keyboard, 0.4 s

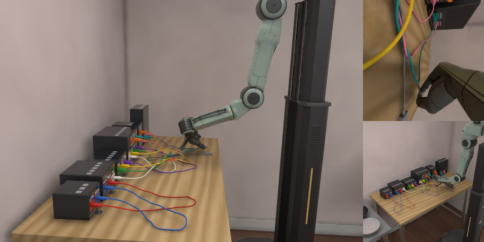R 116 488 1669, 68 62 40, -48 -4 88, 6, tips 19 37 148, 21 71 150, 8 53 77, -13 50 69. Base. Camera 525, 0 20 98, 100 -1 0

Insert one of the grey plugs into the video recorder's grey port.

> d1 r17 w2 x6
